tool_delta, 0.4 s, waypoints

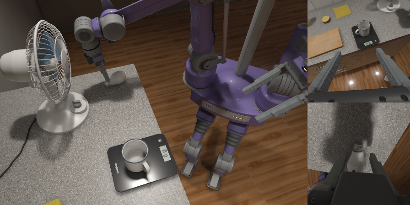R -214 727 744, 13 99 7, -47 0 88, 50. L 243 459 370, -73 68 -9, -9 5 100, 80. Camera 797, 0 78 63, 100 1 0

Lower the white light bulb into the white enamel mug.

R509498553500500498500 L500500500
